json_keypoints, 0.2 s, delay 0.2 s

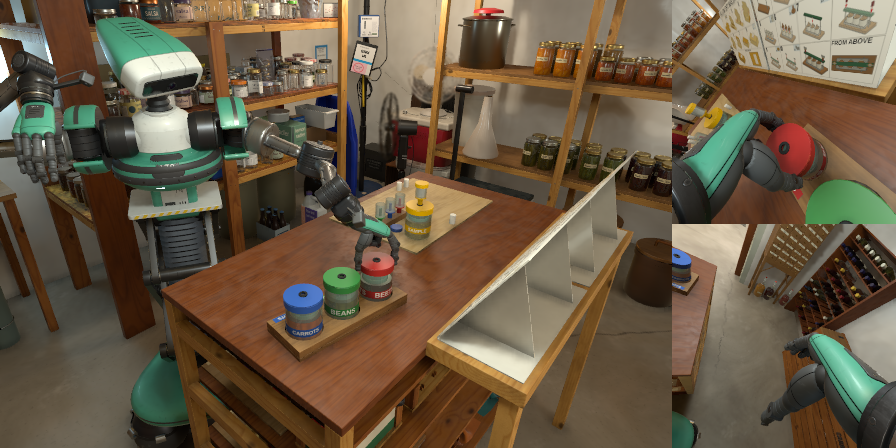R 374 -212 358, 0 0 -100, 100 0 0, 96, tips 15 -12 123, 21 106 124, 4 106 125, -13 107 122, -28 104 102. L 589 460 114, 1 0 -100, 6 -100 0, 77, tips 14 -2 125, 24 -95 126, 6 -94 125, -10 -40 58, -21 -40 53. Base. Camera 1440 76 686, -85 28 -45, 31 95 0
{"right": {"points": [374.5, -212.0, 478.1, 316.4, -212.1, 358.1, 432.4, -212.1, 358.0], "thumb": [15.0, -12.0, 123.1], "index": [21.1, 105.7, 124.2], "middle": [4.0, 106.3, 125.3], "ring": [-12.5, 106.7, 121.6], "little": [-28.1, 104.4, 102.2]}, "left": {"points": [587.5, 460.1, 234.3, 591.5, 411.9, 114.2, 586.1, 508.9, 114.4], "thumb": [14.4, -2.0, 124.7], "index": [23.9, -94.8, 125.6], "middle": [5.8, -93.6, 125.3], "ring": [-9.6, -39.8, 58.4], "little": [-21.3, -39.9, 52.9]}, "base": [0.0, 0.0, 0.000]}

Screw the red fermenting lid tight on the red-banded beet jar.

{"right": {"points": [375.5, -210.8, 478.0, 317.3, -211.0, 358.1, 433.3, -211.0, 357.9]}, "left": {"points": [588.3, 463.0, 219.4, 562.4, 430.1, 99.7, 614.5, 493.7, 99.1], "thumb": [17.9, -52.7, 115.6], "index": [21.9, -65.9, 124.5], "middle": [5.8, -66.8, 121.4], "ring": [-9.6, -41.3, 56.9], "little": [-21.2, -40.5, 52.0]}, "base": [0.0, -0.1, 0.000]}
